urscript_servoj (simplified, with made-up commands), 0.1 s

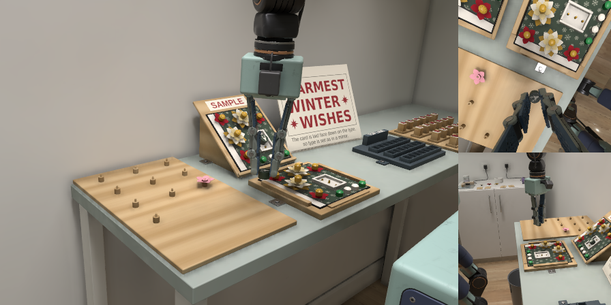R joints 5 32 -14 113 13 36 27, 457 -129 94, 0 1 -100, -82 -58 -1, 19. Torso joints 372. Base. Camera 1 422 363, 66 -67 -34, -70 -71 4
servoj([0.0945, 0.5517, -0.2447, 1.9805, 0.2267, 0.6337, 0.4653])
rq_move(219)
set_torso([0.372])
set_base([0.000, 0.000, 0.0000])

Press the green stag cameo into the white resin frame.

servoj([0.1860, 0.5890, -0.3063, 1.9323, 0.2871, 0.6600, 0.5341])
rq_move(239)
